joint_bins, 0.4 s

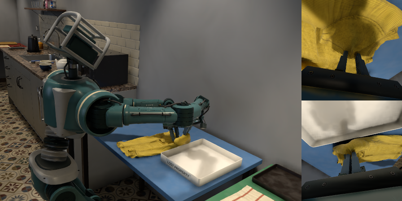R joints 92 38 -99 69 117 -72 -65, 572 -179 917, 0 41 -91, -100 -2 0, 3. L joints 66 -12 -49 36 -133 80 126, 600 -75 827, 12 -26 -96, 99 1 12, 23. Torso joints 357. Base. Camera -388 -1090 1507, 58 75 -31, 80 -60 5

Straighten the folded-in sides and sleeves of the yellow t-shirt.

128 128 128 128 128 128 128 0 136 130 129 133 131 140 131 66 128 128 128 128
